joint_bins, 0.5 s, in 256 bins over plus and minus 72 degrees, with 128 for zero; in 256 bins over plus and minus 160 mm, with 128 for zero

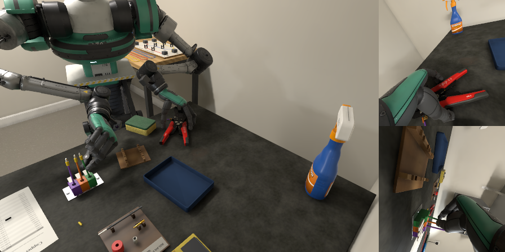R joints 90 29 -113 108 1 -90 45, 567 -115 67, 56 -71 -43, 81 57 11, 0, tips 15 39 125, 16 55 126, 6 44 74, -10 40 66, -22 39 59. L joints 32 47 -54 133 4 -109 121, 424 189 16, 29 -12 -95, -50 -86 -4, 84, tips 15 3 124, 24 -96 125, 6 -96 125, -10 -40 66, -21 -39 60. Torso joints 223. Base. Camera 1059 -68 457, -76 36 -54, 43 90 0

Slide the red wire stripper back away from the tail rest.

128 128 128 128 128 128 128 0 129 137 123 130 117 124 128 128 123 128 128 124 129 129 125 128 128 128 128 128 128 128 185 128 122 128 128 134 128 128 134 128 128 128 128 128 128 128 128 128 128 128
